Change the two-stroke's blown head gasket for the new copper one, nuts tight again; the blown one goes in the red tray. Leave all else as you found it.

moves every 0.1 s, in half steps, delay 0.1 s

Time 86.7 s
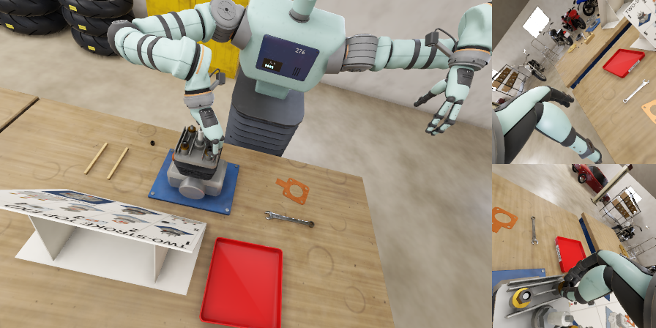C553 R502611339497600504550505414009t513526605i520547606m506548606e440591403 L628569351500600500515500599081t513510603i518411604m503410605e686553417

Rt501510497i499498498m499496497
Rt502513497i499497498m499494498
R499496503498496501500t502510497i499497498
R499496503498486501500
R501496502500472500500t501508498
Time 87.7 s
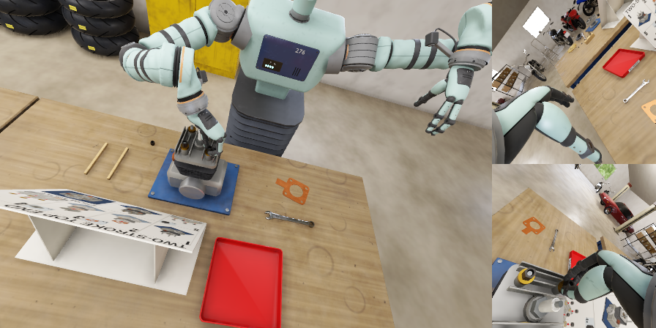C553 R502611339496600502587504451006t514528605i520546606m505547606e445598400 L628569351500600500515500599081t513510603i518411604m503410605e686553417

R499496503500392496500i499494498
R498496501501392497500
R500496500502392499500
R501496502502392499500
R501496502502392499500
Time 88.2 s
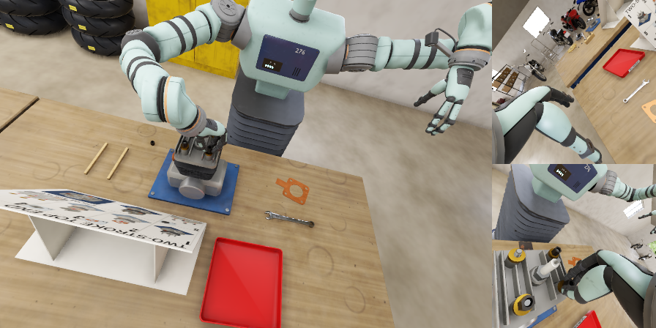C553 R502611339500600500586500552005t514529604i520547605m505547605e454582389 L628569351500600500515500599081t513510603i518411604m503410605e686553417

R501496502503392501500
R503496501504392500500
R503496501507392501500t497510497e611406475
R500496500509392505500
R500494500507392506500
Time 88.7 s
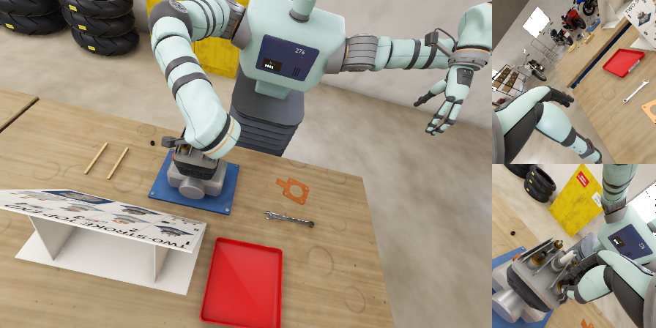C553 R502611339501600505498495600005t515529604i521547606m505547605e478558379 L627569351500600500515500599081t513510603i518411604m503410605e686553417

R501496502505392507500
R500496504502392505500
R498496505498390501500i498492497
R498496505496390495500
R497496503497392493500e442472532
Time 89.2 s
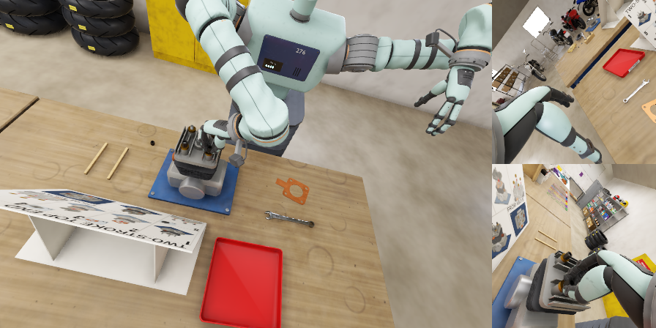C553 R502611339493600505413491549004t512530604i521547606m505548606e486544382 L628569351500600500515500599081t513510603i518411604m503410605e686553417

R497496503499394492500t502510497i498495498
R497496503500392491500
R497496503501394493500
R498496501502394495500
R498496501503392497500
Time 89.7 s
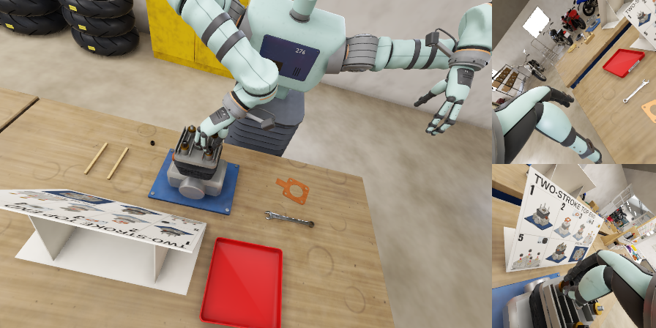C553 R502611339499600499420499440005t512530604i520546605m505548606e463539395 L628569351500600500515500599081t513510603i518411604m503410605e686553417

R498496501504392498500
R498496501504394498500e419542553
R500496500505400498500
R500496500504436498500
R500496500499478498500
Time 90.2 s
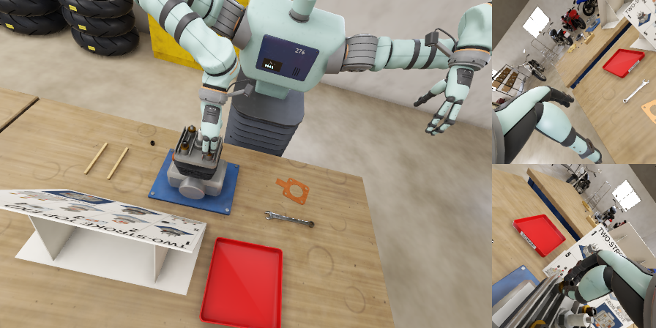C553 R502611339499600503500503400005t512529604i520546605m505548606e446546406 L628569351500600500515500599081t513510603i518411604m503410605e686553417

hold
hold
Rt500509497i499496499m500496498
Rt500503499i500499499m500499499
R501496502502504499500t500499500i500501500m500501500
R499496503500506500500t500499500m500501500
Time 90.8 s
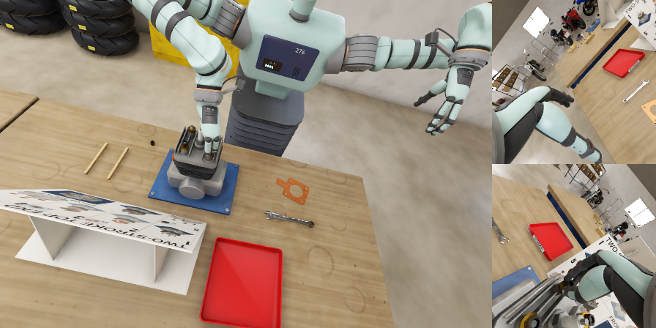C553 R502611339499600502510502401006t512528605i520546605m505547605e445547408 L628569351500600500515500599081t513510603i518411604m503410605e686553417

R499496503497516499500t500499500i500502500m500502500
R499498503497532499500t500498500i500503500m500502500
R499498503498564501500t500495500i500506500m500506500
R501498502498594501500t500494500i500510500m500508500
R501498502496608502500t500497500i499507500m500506500
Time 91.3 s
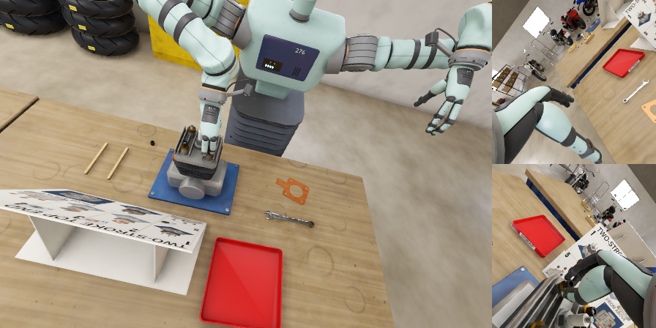C553 R502611339501600501472501404015t512524605i520552605m505553606e452543401 L628569351500600500515500599081t513510603i518411604m503410605e686553417

R501498502495610504500
R501496502494610507500i499500500
R502496504496610511500i500499500
R502498504498610514500
R503498501499608518500
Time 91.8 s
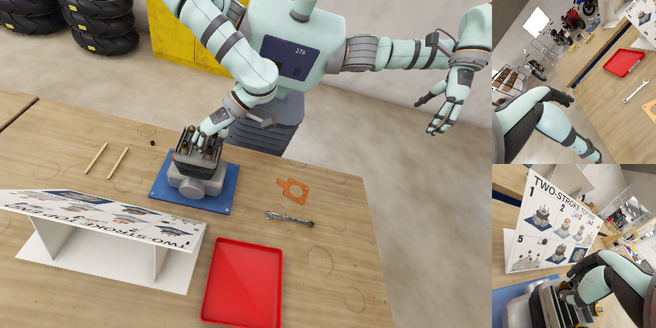C553 R502611339495600499403495477022t512522605i520557605m505557606e476541387 L628569351500600500515500599081t513510603i518411604m503410605e686553417

R503498501503608521500
R501498502506610519500
R500498500505608511500
R498498501499606503500
R495498502491606495500
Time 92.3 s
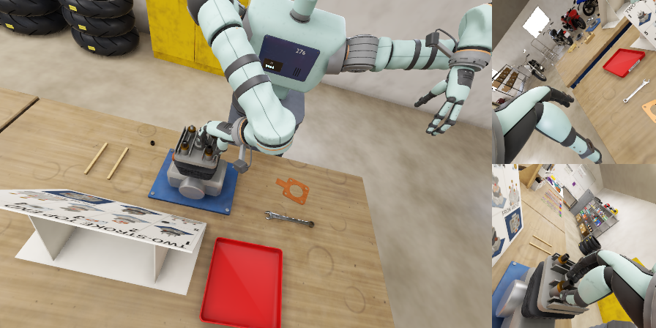C553 R503611339485598513427480565022t512522605i520556605m505557606e495547379 L628569351500600500515500599081t513510603i518411604m503410605e686553417

R493498505483606492500
R492500508482604495500
R492500508482604499500
R496498506484604503500
R498494505487608501500
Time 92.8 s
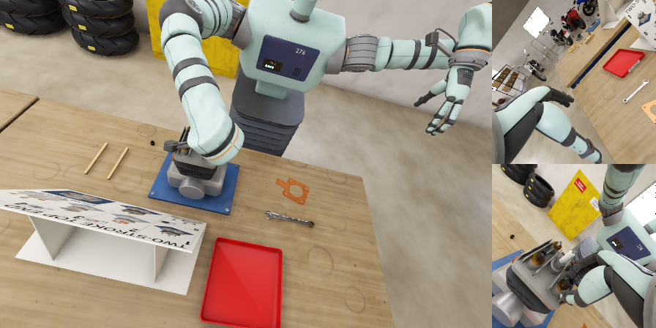C553 R502611339500600505527495596022t512522605i520556605m505557606e470562381 L628569351500600500515500599081t513510603i518411604m503410605e686553418

R498494505492610501500e397568550
R497496503494610501500
R498496501494610501500
R501494502496610500500
R501492502496610502500
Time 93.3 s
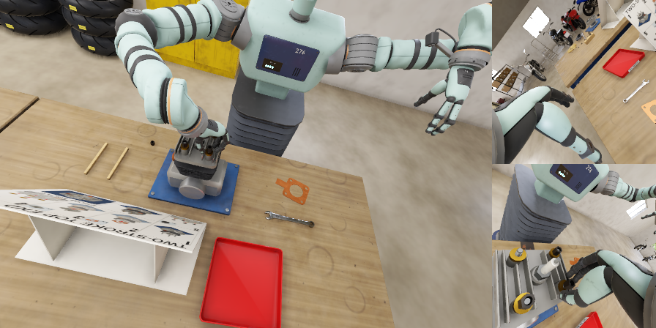C553 R502611339497600500597502524022t512522605i520556605m505557606e446577396 L628569351500600500515500599081t513510603i518411604m503410605e686553418

R501492502496610502500
R501494502496610502500
R501494502498604501500
R503492501497566499500
hold
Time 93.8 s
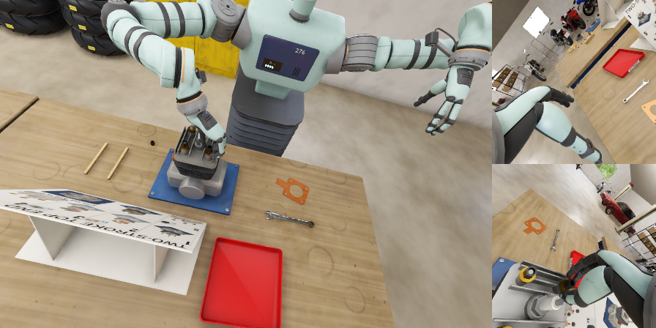C553 R502611339496600504577506436022t512522605i520556605m505557606e438576406 L628569351500600500515500599081t513510603i518411604m503410605e686553417

R500494500498502501500
hold
Rt500503500i500498500m501497500
R502496504497482499500t500506500i500495500m501494500
R502496504499464498500
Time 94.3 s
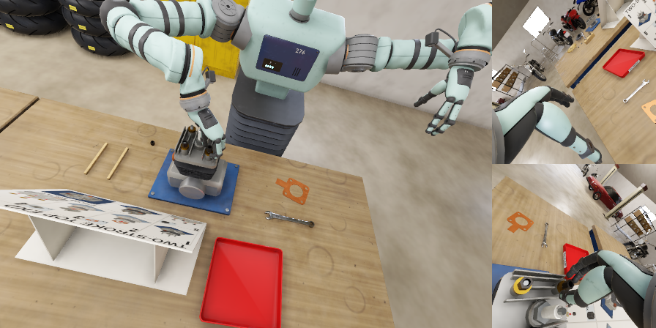C553 R502611339496600503570505429021t512522605i520556605m505557606e437576406 L628569351500600500515500599081t513510603i518411604m503410605e686553417

R499498503499458498500t500506500i500495500m500494500
R498498501497460499500t500501500i500495500m500494500
R498498501500474500500i500495500m500494500
R501498502500490500500i500494499m500498499
R502498504500496500500t501507498i500498499m499498498
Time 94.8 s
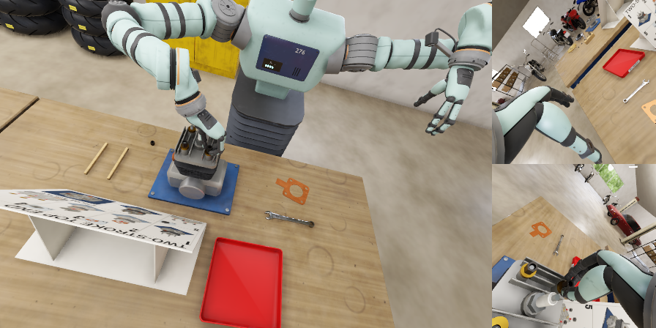C553 R502611339497600501589504455009t513527605i520549606m506548606e439577404 L628569351500600500515500599081t513510603i518411604m503410605e686553417

R499498503500496500500t501512497i499498499m499497498
R497496503500488500500t502515496i499497499m499495498
R499496503499472498500t501514496i499496498
R501498502499440498500t501512496i499494498
R501498502499408498500
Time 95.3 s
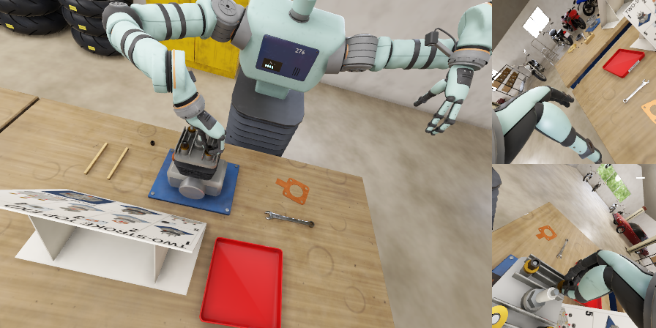C553 R502611339497600501594503467006t513529605i520549606m505547605e440578403 L628569351500600500515500599081t513510603i518411604m503410605e686553417

R501496502501394497500t500511496
R503496501501392497500
R503496503502390499500
R502496504502390499500
R501496502502392499500
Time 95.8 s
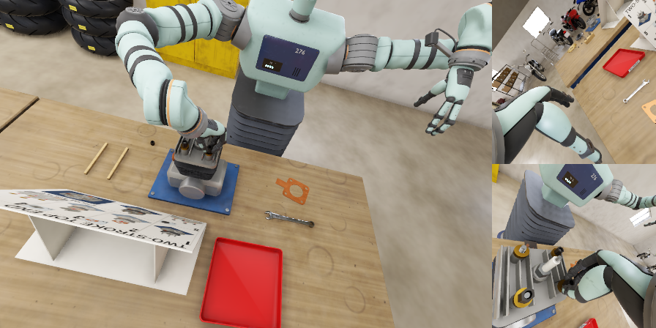C553 R502611339500600500580500560005t513530604i520548605m505547605e455571388 L628569351500600500515500599081t513510603i518411604m503410605e686553417

R502496504504392500500
R502496504507390501500
R501496502508390503500
R501496502509390505500
R501496502507392506500
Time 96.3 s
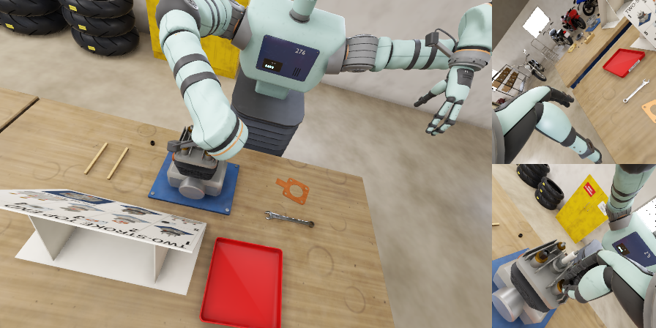C553 R502611339499600506477494597005t513530604i521548606m505547605e485552379 L628569351500600500515500599081t513510603i518411604m503410605e686553417

R499496503502392505500
R498496505499390503500t499509497i498493497
R496496506497390499500e468466523
R497494503497392493500
R496494502498392490500
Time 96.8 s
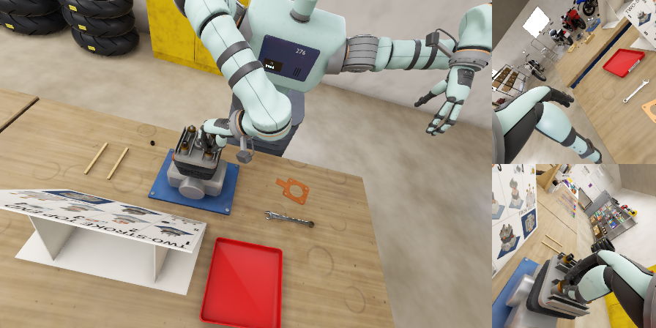C553 R502611339492600503408492538005t512530604i520548605m505547605e485543383 L628569351500600500515500599081t513510603i518411604m503410605e686553417

R497496503500392491500
R497496503501392493500
R496494502502398495500
R498494501501426497500
R499492503499458498500t502510497
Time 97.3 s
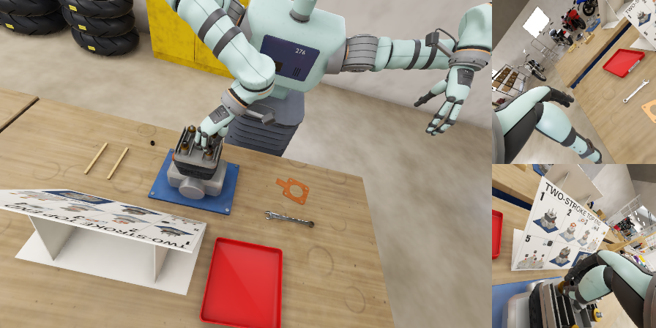C553 R502610339499600499425499434005t511530604i520547605m504547605e463538396 L628569351500600500515500599081t513510603i518411604m503410605e686553417

R498486501499476498500
R498482501500484500500
R499476503500490500500
R499472503
R497478503
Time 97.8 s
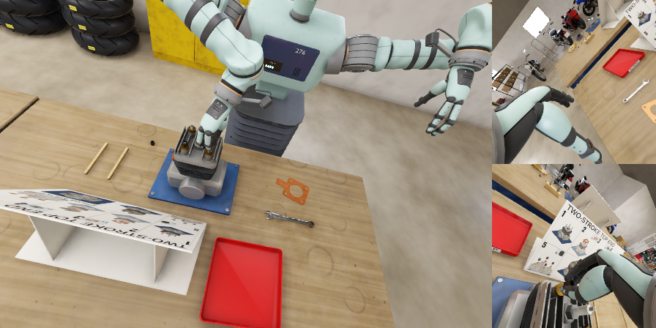C553 R502606339499600499439499421005t511530604i520548605m504547605e459537399 L628569351500600500515500599081t513510603i518411604m503410605e686553417

R497490503502500499500
hold
hold
R499486503
R499472503
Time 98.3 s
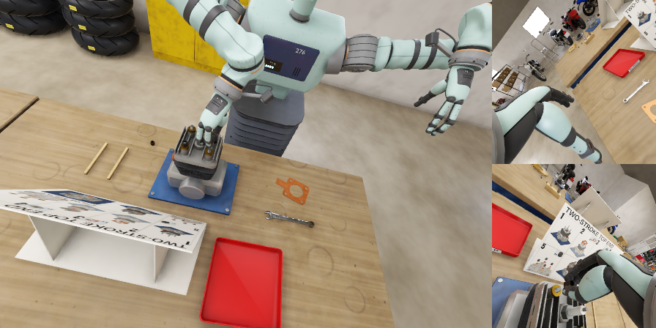C553 R502604339500600500439500421005t511530604i520548605m504547605e459537400 L628569351500600500515500599081t513510603i518411604m503410605e686553417

R492472506500508500500
R482476510500522500500
R466484513500540500500
R451494517500560500500
R436498524500580500500
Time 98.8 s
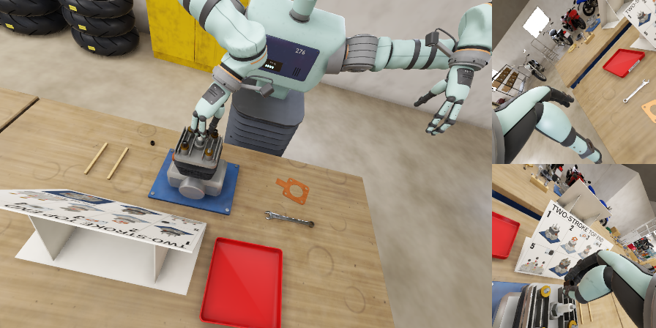C553 R498598340500600500427500432005t511530604i520548605m504547605e459533402 L628569351500600500515500599081t513510603i518411604m503410605e686553417

R424498527500594500500
R419498529500600500500
R418498532501604502500
R415498531501604502500t503510497m501494497
R417500530501604502500e483522496
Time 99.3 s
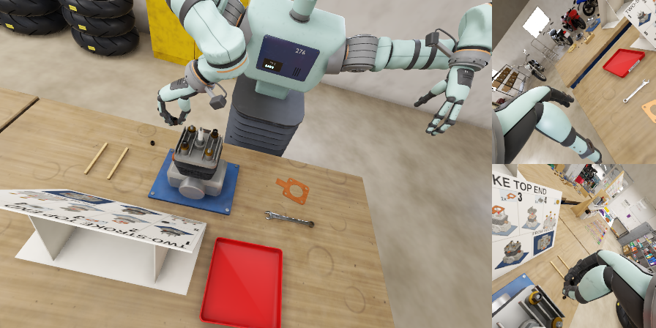C553 R478598347501600499401501514005t511530604i520548605m504547605e460533402 L628569351500600500515500599081t513510603i518411604m503410605e686553417

R420504531501604502500
R423508529500604500500t501511497i499495499
R432516525500602500500
R442524521501602502500
R453536518501602502500
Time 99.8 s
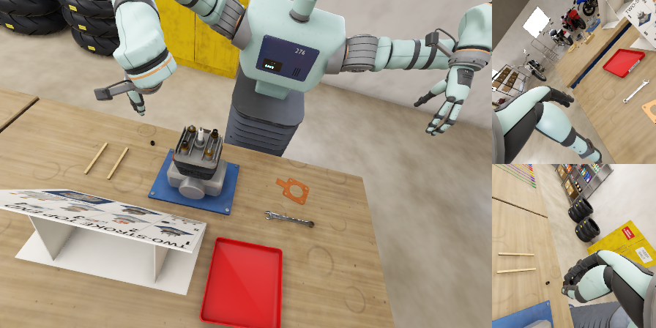C553 R457601354501600499458501591005t513530604i521549606m506547605e453540403 L628569351500600500515500599081t513510603i518411604m503410605e686553417

R463546516500600500500
R474556511499600498500
R484566507500602500500
R490574507500602500500
R495580504497600499500
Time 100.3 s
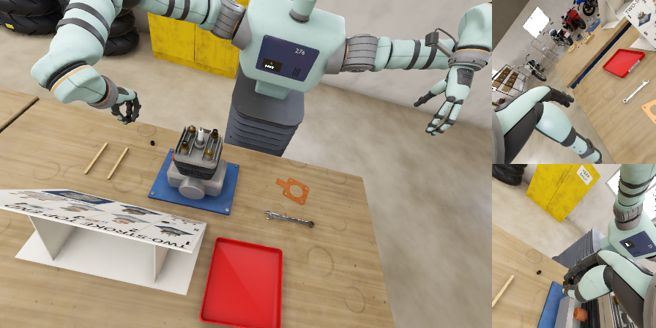C553 R448615357499600500553500585005t513530604i521549606m506547605e441558406 L628569351500600500515500599081t513510603i518411604m503410605e686553417

R501582502496602500500
R503582501497600499500
R503580501497590499500
R503580501496572500500
R503586501496544500500
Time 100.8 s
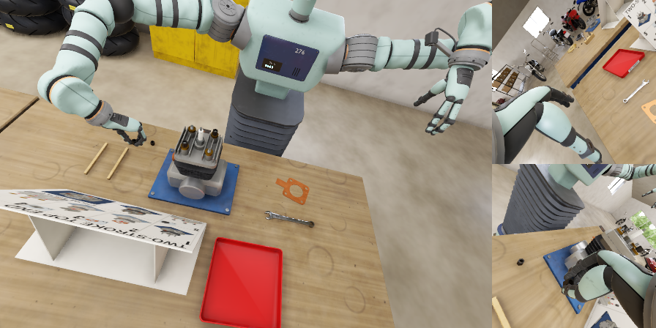C553 R447639357499600501600501507005t513530604i521549606m506547605e430573420 L628569351500600500515500599081t513510603i518411604m503410605e686553417

R503588501497518499500
R503574501
R503554501496500502500
R503532501t500510496i498493497m499495498
R503518501
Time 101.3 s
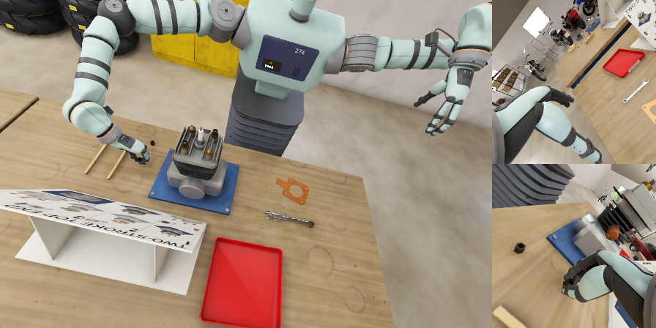C553 R447661357500600500599500485005t513530605i521549606m506547605e429583421 L628569351500600500515500599081t513510603i518411604m503410605e686553417

R503514503
R503512501
R500506500
hold
hold
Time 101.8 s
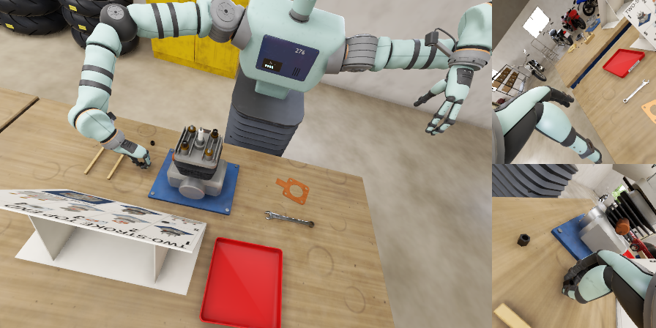C553 R447665357500600500599500486005t513530604i521548605m505547605e430585420 L628569351500600500515500599081t513510603i518411604m503410605e686553417

Rt500508498i499496499m500497499
R501498502500498500500t500503499i499499499m500499499
Rt500499500i500501500m500501500
R501496502500498500500t500499500i500501500
R501492502t500498500i500502500m500502500
R501488502500498500500t500498500i500502500m500503500
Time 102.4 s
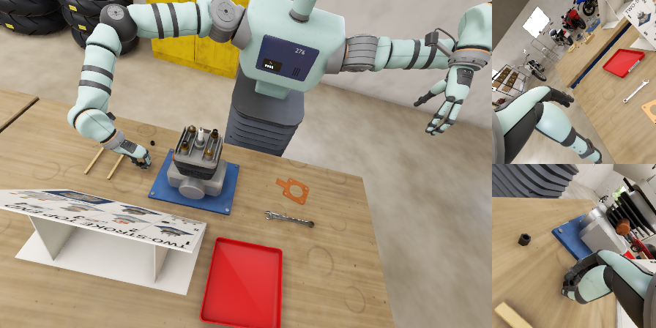C553 R447665357500600500599500487008t513528604i521550605m505548605e430585420 L628569351500600500515500599081t513510603i518411604m503410605e686553417

R501478502t500494500i500506500m500508500
R501466502t500494500i499506500m500508500
R502442504t500496500
R503416503m500502500e496452515
R501396502
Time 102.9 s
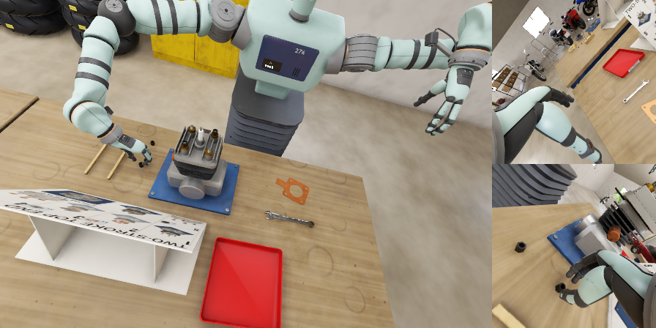C553 R447655357499600500599500488022t512522604i520557605m505557605e429577423 L628569351500600500515500599081t513510603i518411604m503410605e686553417

R501382502
R503378503
R507376501
R518378501
R535384500500502500500
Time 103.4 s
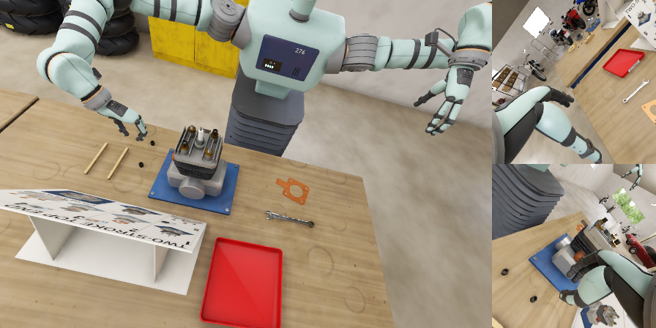C553 R448625357499600499599501488022t513522604i520557605m505557605e428567428 L628569351500600500515500599081t513510603i518411604m503410605e686553417

R558396498
R582414499
R601440497
R614464496e513484470
R620484495502502499500
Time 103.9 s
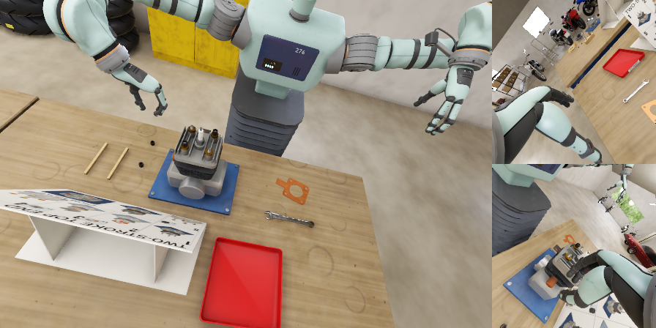C553 R466600356499600499599501487022t513522604i520557605m505557605e430559428 L628569351500600500515500599081t513510603i518411604m503410605e686553417

R620494495
R614498496
R604502498
R576514499
R548528501497500499500
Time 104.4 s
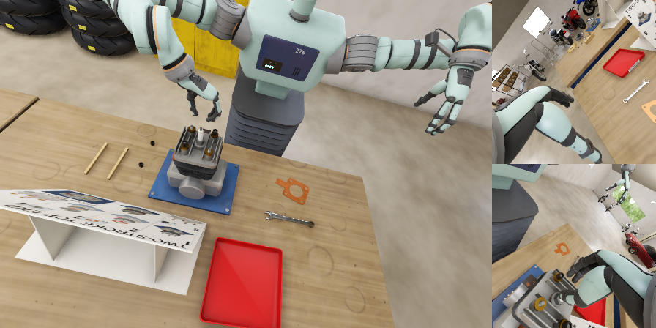C553 R500599355498600500599502486022t513522604i520557605m505557605e436558414 L628569351500600500515500599081t513510603i518411604m503410605e686553417

R524542500
R507548501
R499540503500500500500
R497528503
R499514503
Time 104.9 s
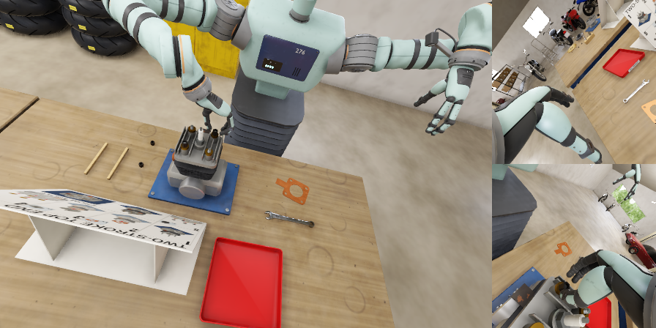C553 R504610355498600500599502486022t513522604i520557605m505557605e436562412 L628569351500600500515500599081t513510603i518411604m503410605e686553417

hold
hold
hold
R500496500t500505500i500495500m500495500
hold
Rt500505500i500495500m500495500
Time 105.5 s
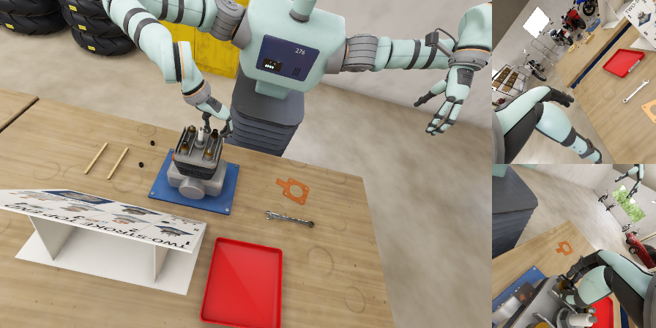C553 R505612355498600500599502486018t513524604i520555605m505554605e436562412 L628569351500600500515500599081t513510603i518411604m503410605e686553417

Rt500504500i500494500m500495500
R499498503500498500500t500502500i500495500m500495500
R499498503500496500500t500499500i500494500m500495500
R501498502500486500500t500502499i500498499m500499499
R499498503501468502500t501507498i499497498m500497498
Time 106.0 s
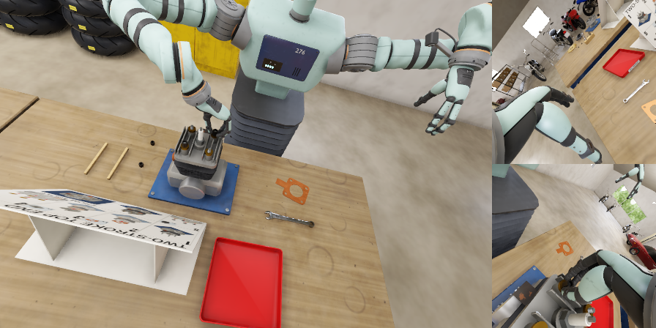C553 R504612355498600500599502487010t513527605i520549606m505549606e436562411 L628569351500600500515500599081t513510603i518411604m503410605e686553417

R499498503500438504500t501512497i499496498m500496497
R499498503498410505500i499495498m500494497
R500498504500398504500
R500496504501396502500t499509497
R499496503500396500500e565474443
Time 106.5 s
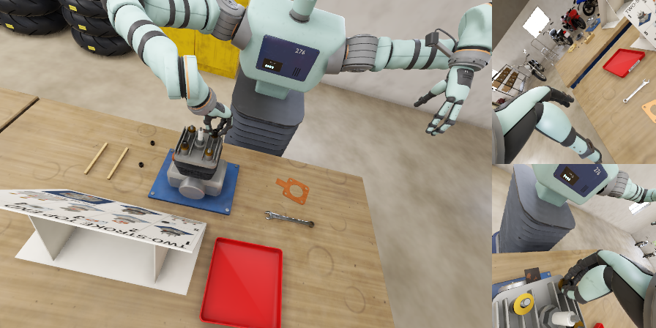C553 R504612355496600497586505551008t514529604i521549605m505550606e445563400 L628569351500600500515500599081t513510603i518411604m503410605e686553417

R499496503502396499500
R499498503504396500500
R498498501504396500500
R498496501503396501500
R498496501502396504500
